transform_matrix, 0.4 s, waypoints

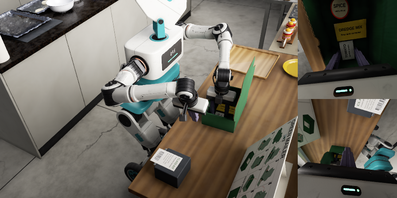R 448 -332 1020, -4 42 -91, -100 -9 0, 0. L 464 -96 838, 0 0 -100, 100 9 0, 54. Base. Camera 833 -1143 1869, -47 61 -63, 83 55 -8
right matrix: 0.085 -0.996 -0.041 0.448 -0.902 -0.095 0.422 -0.332 -0.424 0.001 -0.906 1.020; gripper: 0.000
left matrix: -0.093 0.996 -0.003 0.464 0.996 0.093 -0.004 -0.096 -0.003 -0.003 -1.000 0.838; gripper: 0.054
base: 0.000 0.000 0.000

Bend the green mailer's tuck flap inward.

right gripper: 0.040
left matrix: -0.093 0.996 -0.003 0.464 0.996 0.093 -0.004 -0.096 -0.003 -0.003 -1.000 0.846; gripper: 0.065
